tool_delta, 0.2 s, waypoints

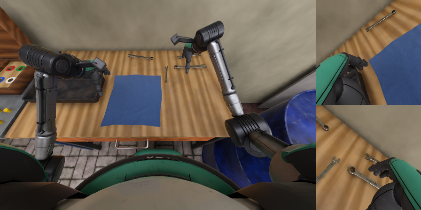R 145 378 457, 0 100 0, 0 0 100, 96, tips 15 -12 123, 21 106 124, 4 105 125, -13 107 122, -28 104 102. L -233 354 304, 0 100 0, 0 0 -100, 96, tips 15 12 123, 21 -106 124, 4 -106 125, -13 -107 122, -28 -104 102. Base. Head 0 54. Camera 1284, 0 88 48, 100 0 0

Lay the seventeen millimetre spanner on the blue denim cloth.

R500500500500500500484i496500500m501450480r500456492l502471507 L500500500
